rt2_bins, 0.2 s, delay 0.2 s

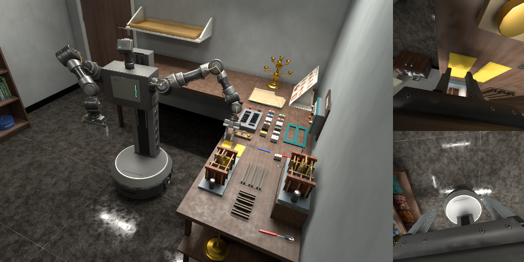R 456 -35 93, 0 0 -100, 0 -100 0, 110. L 157 759 41, 58 -7 -81, 12 99 0, 34. Base. Camera 1531 864 1063, -79 -19 -58, -27 96 6

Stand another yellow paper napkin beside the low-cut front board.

0 128 128 128 128 128 128 0 127 129 128 128 128 128 176 128 128 128
